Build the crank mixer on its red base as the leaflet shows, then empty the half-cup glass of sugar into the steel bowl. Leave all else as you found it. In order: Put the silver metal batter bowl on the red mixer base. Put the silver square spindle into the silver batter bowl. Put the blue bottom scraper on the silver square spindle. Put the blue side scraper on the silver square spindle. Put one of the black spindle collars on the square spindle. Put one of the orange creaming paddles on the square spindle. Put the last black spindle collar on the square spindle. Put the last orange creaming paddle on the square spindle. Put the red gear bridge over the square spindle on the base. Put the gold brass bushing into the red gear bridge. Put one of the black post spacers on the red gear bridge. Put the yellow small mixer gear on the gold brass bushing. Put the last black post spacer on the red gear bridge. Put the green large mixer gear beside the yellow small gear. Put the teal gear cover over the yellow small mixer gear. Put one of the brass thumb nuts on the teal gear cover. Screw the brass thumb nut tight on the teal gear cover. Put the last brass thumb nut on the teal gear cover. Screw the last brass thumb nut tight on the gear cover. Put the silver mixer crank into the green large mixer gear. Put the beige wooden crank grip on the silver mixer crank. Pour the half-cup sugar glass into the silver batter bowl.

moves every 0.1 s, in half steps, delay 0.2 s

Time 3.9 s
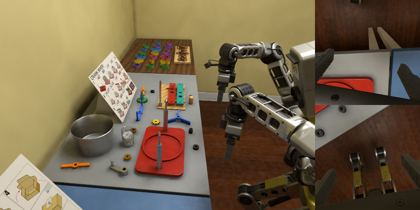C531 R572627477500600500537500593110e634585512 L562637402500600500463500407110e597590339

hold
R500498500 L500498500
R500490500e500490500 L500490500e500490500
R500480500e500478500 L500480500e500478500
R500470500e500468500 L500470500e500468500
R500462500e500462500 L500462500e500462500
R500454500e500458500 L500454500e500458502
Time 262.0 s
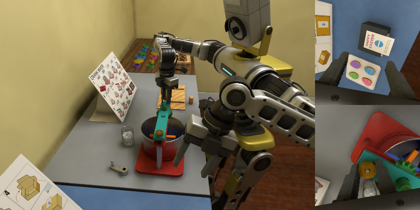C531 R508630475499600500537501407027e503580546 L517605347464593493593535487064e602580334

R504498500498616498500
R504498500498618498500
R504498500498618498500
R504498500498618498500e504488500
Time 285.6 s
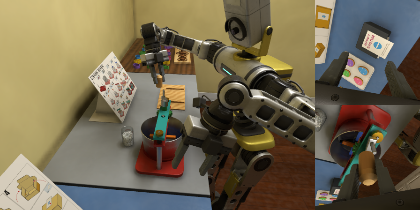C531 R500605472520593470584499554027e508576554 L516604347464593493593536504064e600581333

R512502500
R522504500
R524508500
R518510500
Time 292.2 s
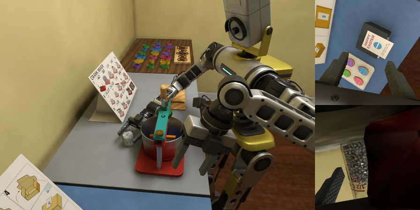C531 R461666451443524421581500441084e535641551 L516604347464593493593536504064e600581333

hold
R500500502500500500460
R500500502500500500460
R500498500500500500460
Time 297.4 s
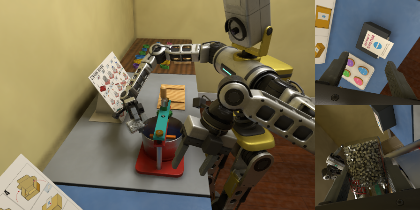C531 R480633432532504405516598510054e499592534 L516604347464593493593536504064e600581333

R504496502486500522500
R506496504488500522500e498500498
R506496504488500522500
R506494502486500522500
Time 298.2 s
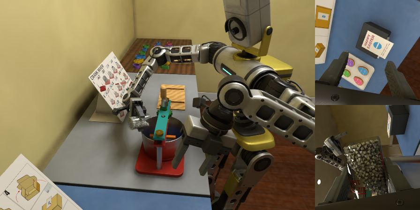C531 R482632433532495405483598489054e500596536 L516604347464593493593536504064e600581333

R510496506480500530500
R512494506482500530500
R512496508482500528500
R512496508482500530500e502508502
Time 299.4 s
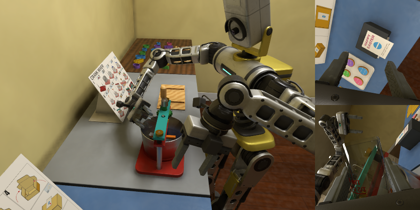C531 R487630436537484408446576465054e500599536 L516604347464593493593536504064e600581333

hold
hold
hold
hold
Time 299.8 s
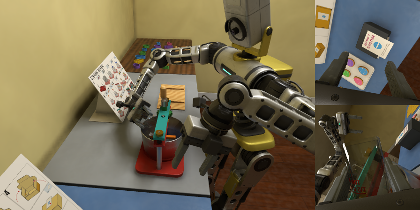C531 R487630436536484408446576465054e500599536 L516604347464593493593536504064e600581333

hold
hold
hold
hold
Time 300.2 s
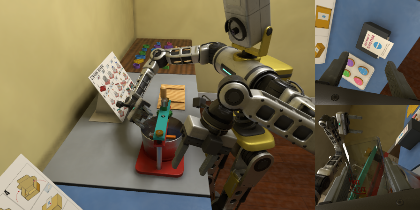C531 R487630436536484408446577465054e500599536 L516604347464593493593536504064e600581333

hold
hold
R494500498508500486500
R488502494516500474500
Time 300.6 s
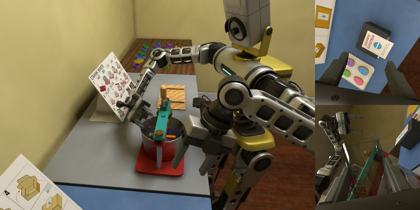C531 R487630436536484408446577465054e500599536 L516604347464593493593536504064e600581333

R488504492520500468500
R488504492520500468500
R490504492520500468500
R490502494520500470500
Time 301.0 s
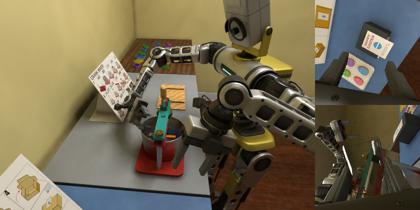C531 R484631434534489406464591477054e500596535 L516604347464593493593536504064e600581333

R490502494518500470500
R490502494518500468500
R490504494520500468500
R490504494520500468500
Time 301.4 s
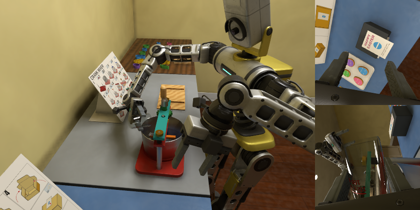C531 R482632433532495405484598489054e499593534 L516604347464593493593536504064e600581333

R492504496520500470500
R494504496518500470500
R496504496518500468500
R496504496518500468500
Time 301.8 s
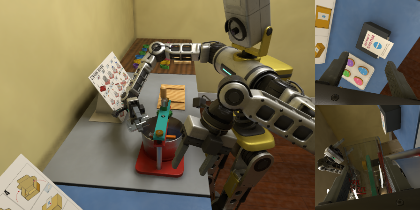C531 R480633432532503405510599506054e498588530 L516604347464593493593536504064e600581333

R494502498520500470500
R496502498520500470500
R498502498520500468500
R498502498518500468500
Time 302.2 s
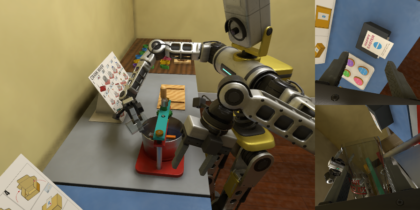C531 R479633431533509406533592521054e497584527 L516604347464593493593536504064e600581333

R500502500518500468500
R500502500520500468500e500490492
R502500500520500470500
R502500502518500470500
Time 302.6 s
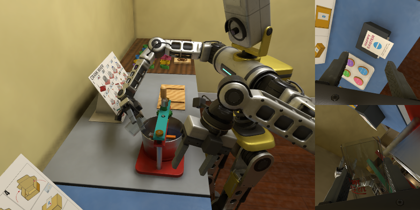C531 R479634431536515408554577534054e497581524 L516604347464593493593536504064e600581333

R504500502518500468500
R502498504518502470500e500490494
R494498510512508478500e502498516
R484500520508518486500e504500536
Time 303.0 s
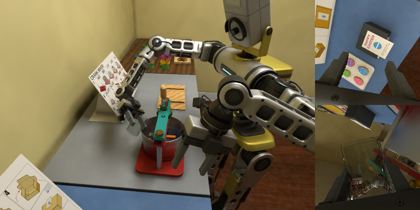C531 R480634432540520410570557543054e497578522 L516604347464593493593536504064e600581333

R476502530506526488500e507492546
R470500534506532486500
R468500536506534484500
R468502536504534484500e515504558
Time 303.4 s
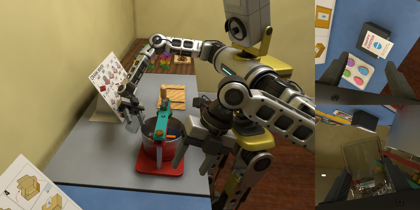C531 R475634437525521406582546532054e498577531 L516604347464593493593536504064e600581333

R470508536504534484500e515512556
R470514534502534484500e515512548
R474522528500534484500e514520540
R478534524500534484500e514532538
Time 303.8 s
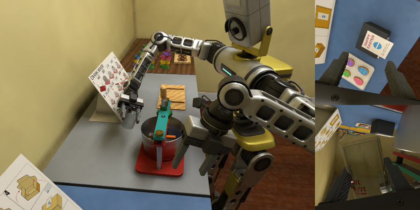C531 R469635444506522403592536514054e501578540 L516604347464593493593536504064e600581333

R482538518500534484500e514544536
R486540512498534484500e514552530
R488544508496534484500e518562530
R490544506496534484500e524578530
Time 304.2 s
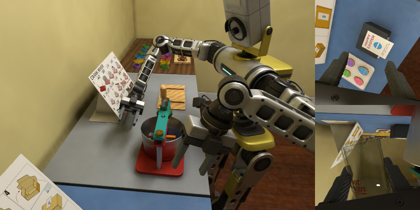C531 R464644449481523405596523486054e505587550 L516604347464593493593536504064e600581333

R492544504496534484500e530588526
R492544504494534484500e534588520
R494542504494532486500e528574508
R496538504494530488500e516548498
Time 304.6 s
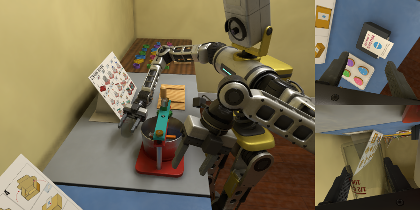C531 R462654449460524412592510461054e510605555 L516604347464593493593536504064e600581333

R496532504494526490500e504526490
R494530504494522492500
R496528504496514496500
R500526502500506498500
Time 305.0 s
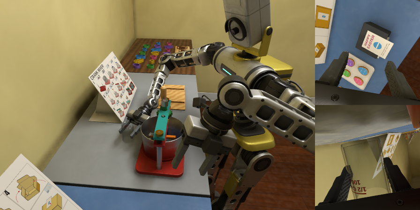C531 R461661450445524420583500444054e512613554 L516604347464593493593536504064e600581333

R500518500
R500516500
R500510500
hold
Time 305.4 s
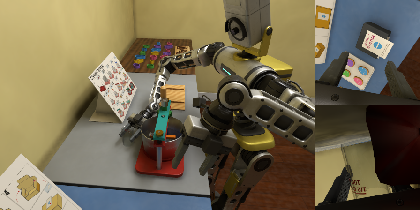C531 R461666450443524421581500442054e513616552 L516604347464593493593536504064e600581333

hold
R500500500500500500530
hold
hold
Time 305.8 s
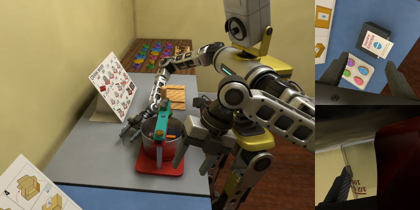C531 R461666450443524421581500442057e513616552 L516604347464593493593536504064e600581333

hold
R504496506
R518488524
R530478542
R535472552
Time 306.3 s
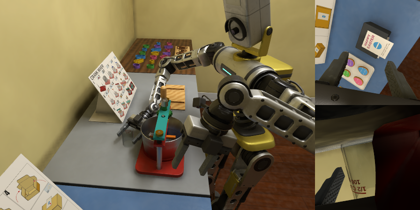C531 R461666451443524421581500442084e513616553 L516604347464593493593536504064e600581333

R527468556
R495466556
R465464552
R461460546
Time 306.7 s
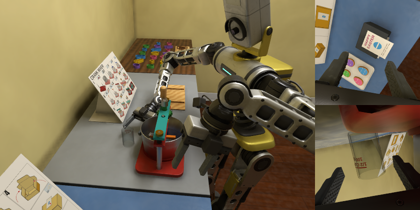C531 R467659463443524421581500442084e521609566 L516604347464593493593536504064e600581333

R484456532e514468524
R524452510
R554454493
R562464487
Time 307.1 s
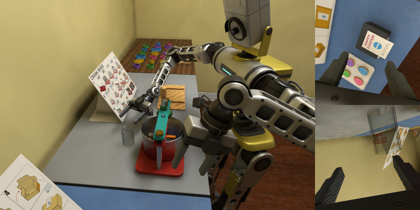C531 R462652471443524421581500442084e523604571 L516604347464593493593536504064e600581333

R550474489
R526488494
R506496496
R500500498
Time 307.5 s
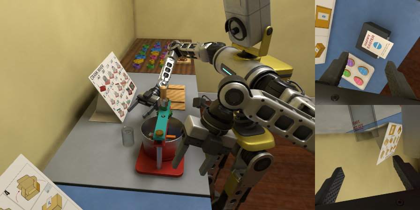C531 R474643469443524421581500442084e526598574 L516604347464593493593536504064e600581333

hold
R498500506498502498500
R490496526492510498500
R481494550488518496500
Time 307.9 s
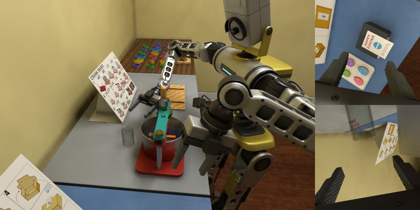C531 R474643469443524421581500442084e526598574 L516604347464593493593536504064e600581333

R473492578486526496500
R471488598486528496500
R473486608488528498500
R479484610494526502500
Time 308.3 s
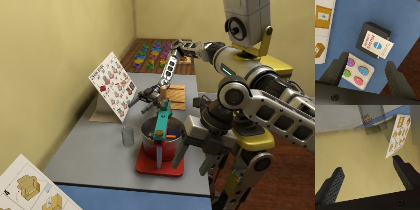C531 R469642482433520429571492430084e535597581 L516604347464593493593536504064e600581333

R483478610500522504500
R487468602504516506500
R493456586510508506500
R497448556514496508500
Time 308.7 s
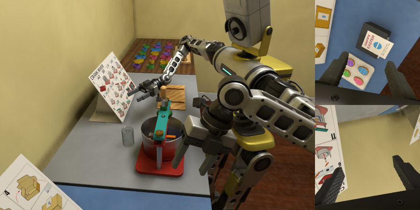C531 R465637506421517441558490419084e549590587 L516604347464593493593536504064e600581333

R502450504514482506500
R506464466512474502500
R509480452508476498500
R511494452504480496500
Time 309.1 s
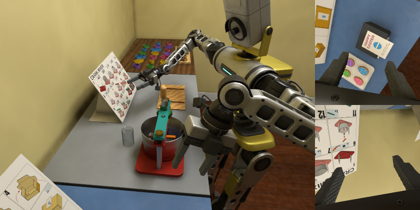C531 R465627513424518437564500423084e556586589 L516604347464593493593536504064e600581333

R513498452502480496500
R515500450502480496500
R517502446502480496500
R517504452500484496500
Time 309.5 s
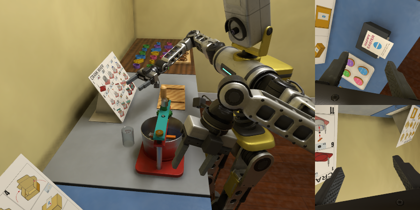C531 R467625503435522427575501434084e552587588 L516604347464593493593536504064e600581333

R508502474500490496500
hold
hold
hold
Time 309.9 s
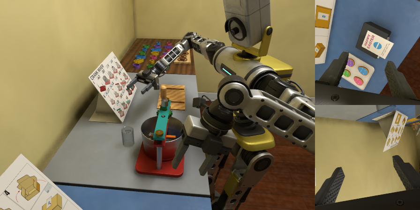C531 R470626495443524421581500441084e549589587 L516604347464593493593536504064e600581333

hold
hold
hold
hold
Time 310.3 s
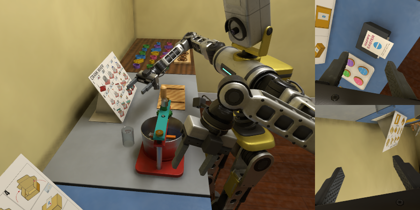C531 R470626495443524421581500441084e549589587 L516604347464593493593536504064e600581333

hold
hold
hold
hold
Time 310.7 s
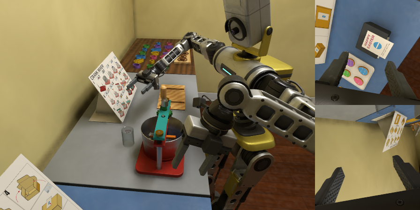C531 R470626495443524421581500441084e549589587 L516604347464593493593536504064e600581333

done
